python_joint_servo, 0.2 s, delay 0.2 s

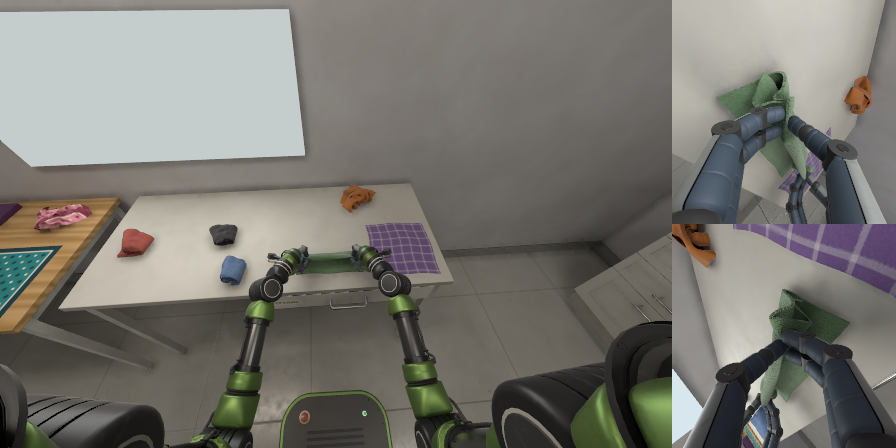R joints -6 -8 108 49 -27 132, 590 -99 865, 60 29 -75, -67 -33 -66, 0, tips 0 -6 146, 12 6 147, -12 8 147. L joints -7 -8 108 46 -27 134, 590 89 865, 59 -30 -75, 67 -34 66, 3, tips 0 11 147, 12 -8 146, -12 -9 147. Torso joints 597. Base. Head -3 49. Camera 110 -4 1600, 66 -3 -75, -5 -100 0
right.servo_j([-0.100, -0.137, 1.885, 0.849, -0.480, 2.297])
right.gripper.move(0.000)
right.move_thumb(0.000, -0.006, 0.146)
right.move_index(0.012, 0.006, 0.147)
right.move_middle(-0.012, 0.008, 0.147)
left.servo_j([-0.127, -0.132, 1.883, 0.810, -0.471, 2.333])
left.gripper.move(0.003)
left.move_thumb(0.000, 0.011, 0.147)
left.move_index(0.012, -0.008, 0.146)
left.move_middle(-0.012, -0.009, 0.147)
torso.move(0.597)
base.move(0.000, 0.000, 0.000)
head.move(-0.049, 0.849)

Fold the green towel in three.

right.servo_j([-0.094, -0.199, 1.830, 1.212, -0.388, 1.926])
right.move_thumb(0.000, 0.008, 0.140)
right.move_index(0.012, -0.003, 0.143)
right.move_middle(-0.012, -0.001, 0.143)
left.servo_j([-0.122, -0.197, 1.826, 1.213, -0.368, 1.926])
left.gripper.move(0.000)
left.move_thumb(0.000, -0.004, 0.140)
left.move_index(0.012, 0.000, 0.143)
left.move_middle(-0.012, 0.002, 0.143)
head.move(-0.051, 0.851)
